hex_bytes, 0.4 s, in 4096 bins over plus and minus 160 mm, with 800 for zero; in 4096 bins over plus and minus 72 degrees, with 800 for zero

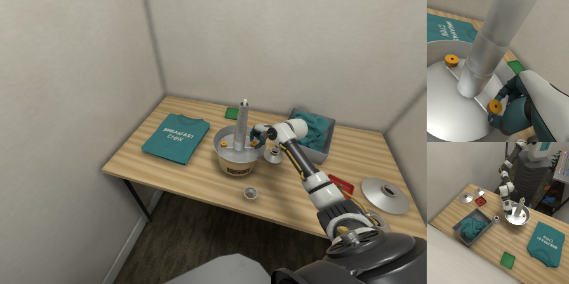R 184 606 578, -20 98 6, -38 -13 91, 11, tips 14 29 124, 15 65 125, 6 44 66, -10 40 58, -21 40 53. Base. Head -23 46. Camera 751, 0 72 70, 100 0 0

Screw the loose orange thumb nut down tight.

8037F480B71B7E8BE4FFF80080080080080080080180D7E57F480B7F87FD8057F2800800800800800
